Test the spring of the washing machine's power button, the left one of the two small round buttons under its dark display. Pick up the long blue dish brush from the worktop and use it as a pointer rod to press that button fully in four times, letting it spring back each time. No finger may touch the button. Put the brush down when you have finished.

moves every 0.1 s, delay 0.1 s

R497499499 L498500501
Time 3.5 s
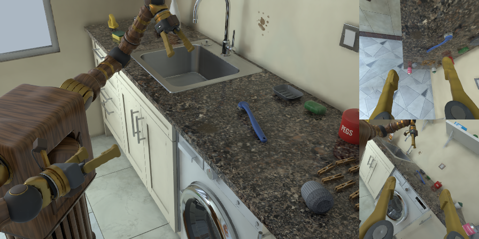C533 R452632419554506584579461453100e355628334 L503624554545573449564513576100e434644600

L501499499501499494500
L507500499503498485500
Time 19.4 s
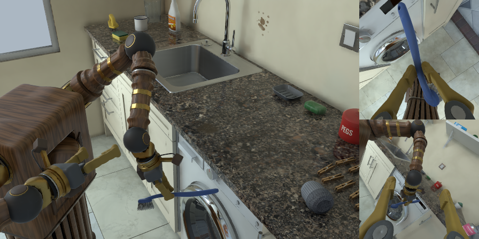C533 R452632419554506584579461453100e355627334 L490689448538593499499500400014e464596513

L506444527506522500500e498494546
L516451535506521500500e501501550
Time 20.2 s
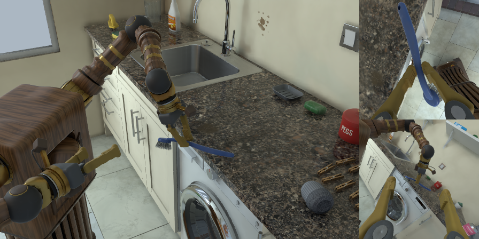C533 R452632419554506584579461453100e355628334 L508663476536593493449513415014e461599551

L539489549506522498500e506525527
L540491549507522497500e507525522
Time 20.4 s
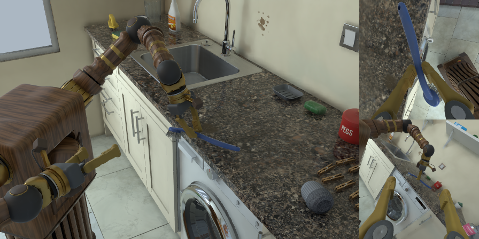C533 R452632419554506584579461453100e355627334 L516661484536593491438517423014e461603559

L540493549507521497500e507524517
L541493549506521497500e508522512
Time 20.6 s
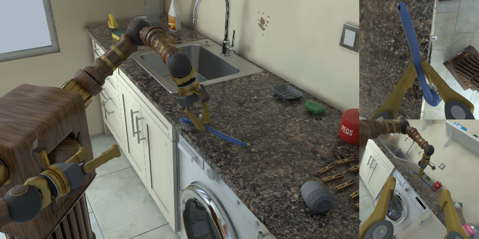C533 R452632419554506584579461452100e355627334 L523660493536593490428521433014e460607564

L541494549506521497500e510520507
L541495549506522497500e512519502
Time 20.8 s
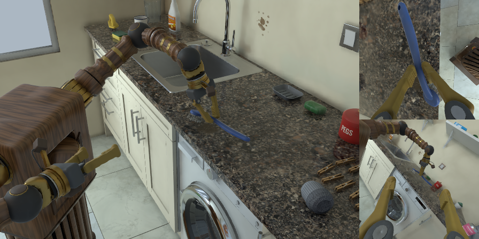C533 R452632419554506584579461452100e355627334 L531659501536593488421523444014e460611568

L540497549507521497500e513517497
L540498548507521497500
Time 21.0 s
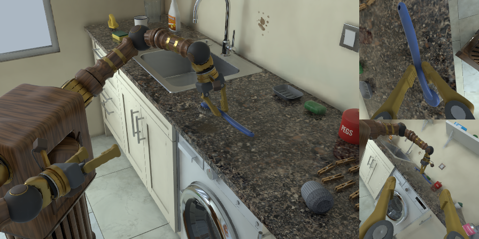C533 R452632419554506584579461452100e355627334 L537659508535593487416526453014e460612569

L540498548506521496500
L541498547506521496500
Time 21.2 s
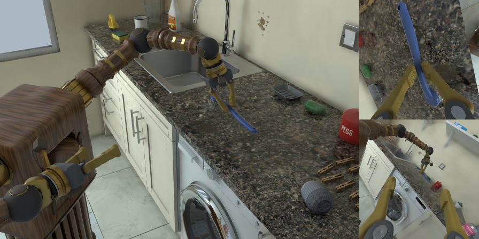C533 R452632419554506584579461452100e354628334 L544659517535593486411528465014e461615571

L541502545505519496500
L540508541505516497500
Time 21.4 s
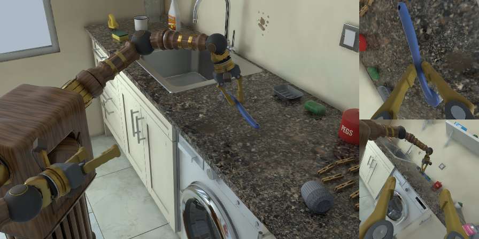C533 R452632419554506584579461452100e354628334 L554659527534593484407531481014e464618569

L534524530503510498500
L526540520502505498500
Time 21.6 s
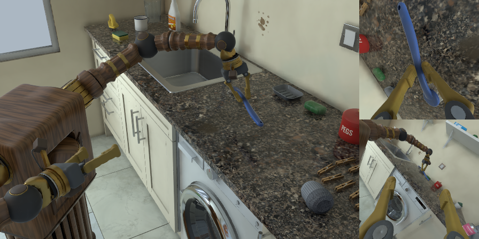C533 R452632419554506584579461452100e354628334 L560661532534593484406532488014e465619568

L516546509e524528479
L507542504
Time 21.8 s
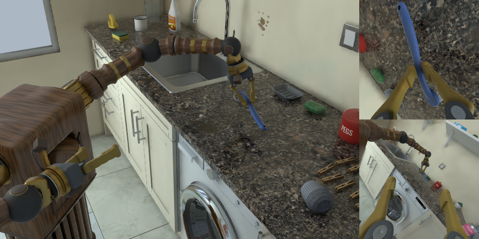C533 R452632419554506584579461452100e354628334 L565669536534593484406533490014e469622565

L501530500
L498519499500500500528
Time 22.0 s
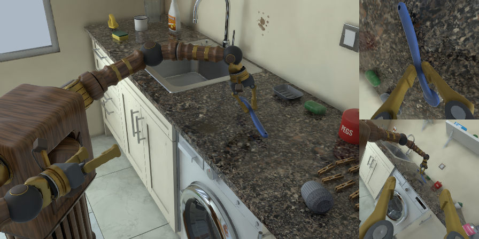C533 R452632419554506584579461452100e355627334 L567677536535592484406534491014e470628566

L497509500
hold
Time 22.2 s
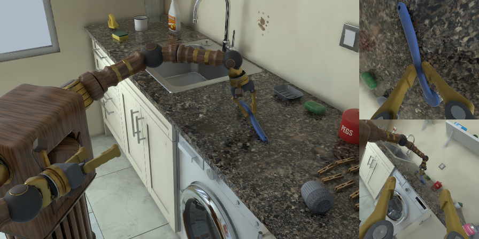C533 R452632419554506584579461452100e355627334 L567680536535592484406534491028e471628566

hold
L496499500
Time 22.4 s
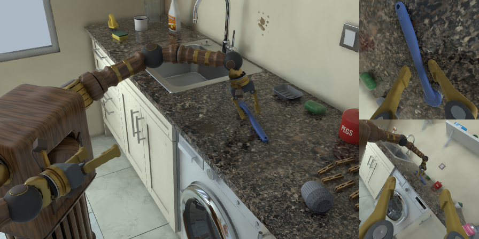C533 R452632419554506584579461453100e355627334 L567680536535592484406533491042e471628566

hold
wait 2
L491485503500500500508
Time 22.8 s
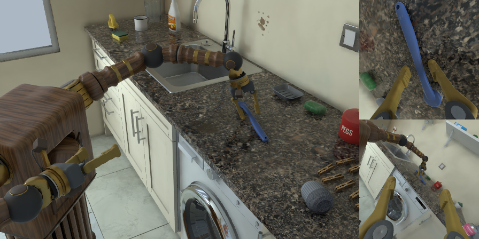C533 R452632419554506584579461452100e355627334 L567680536535592484406533491042e471628566

L485471505500500500538
L475456508
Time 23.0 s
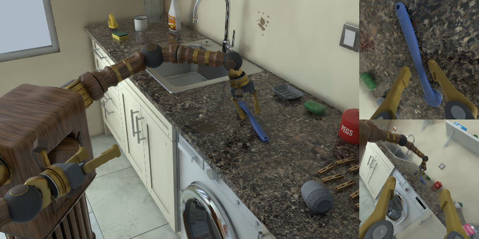C533 R452632419554506584579461452100e355627334 L566678536534592484406533491049e469627567

L467451508500500499540
L460453507500500500523e485488512
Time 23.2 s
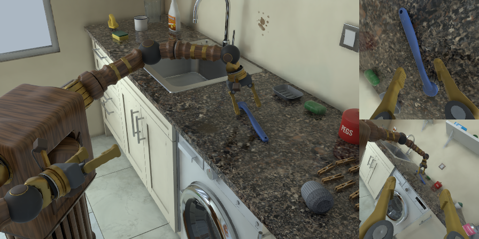C533 R452632419554506584579461453100e355627334 L563672537535592483406534491077e467625569

L457460506e485493513
L468475504
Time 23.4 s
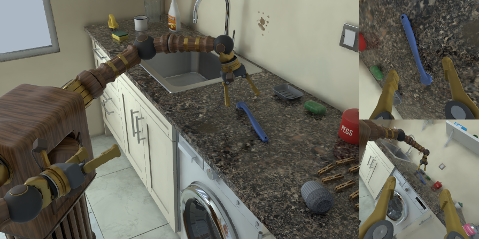C533 R452632419554506584579461453100e355627334 L555661539536592483407535491100e460622576

L482488502
hold
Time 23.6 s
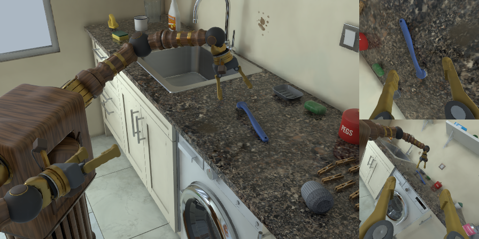C533 R452632419554506584579461453100e355627334 L550657539536592483407534491100e458622578

L497499501
L497499501500500500500
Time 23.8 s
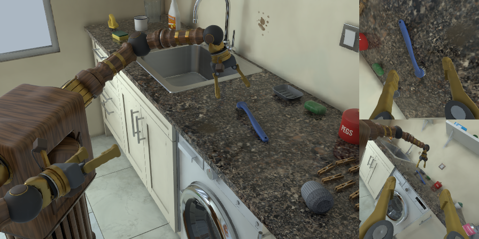C533 R452632419554506584579461453100e355627334 L549657539535592483406534491100e458622578

hold
hold
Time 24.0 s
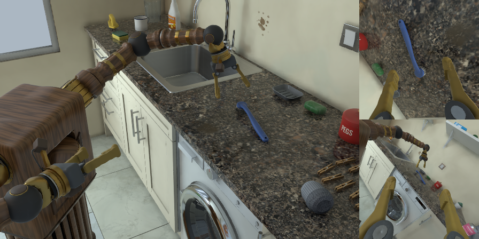C533 R452632419554506584579461453100e355627334 L549657540535592483406534491100e458622578

hold
hold
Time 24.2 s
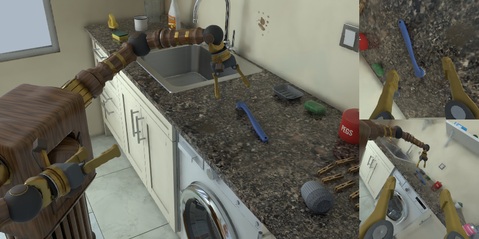C533 R452632419554506584579461453100e355627334 L549657539535592483406534491100e458622578

hold
hold
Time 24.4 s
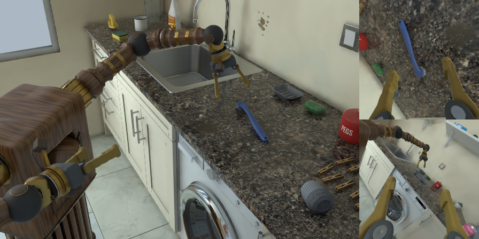C533 R452632419554506584579461453100e355627334 L549657539535592483406534491100e458622578

hold
hold
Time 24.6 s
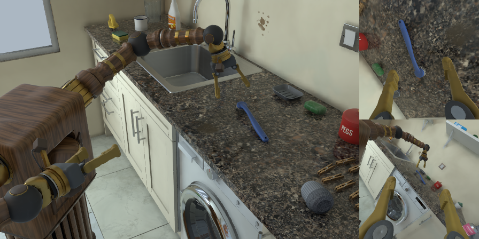C533 R452632419554506584579461453100e355627334 L549657539535592483406534491100e458622578

hold
hold
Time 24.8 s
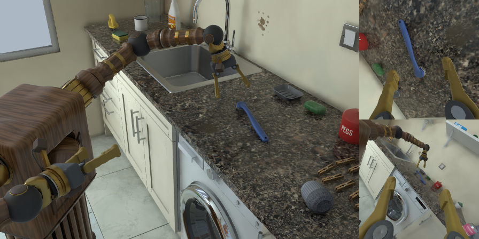C533 R452632419554506584579461453100e355627334 L549657539535592483406534491100e458622578

done
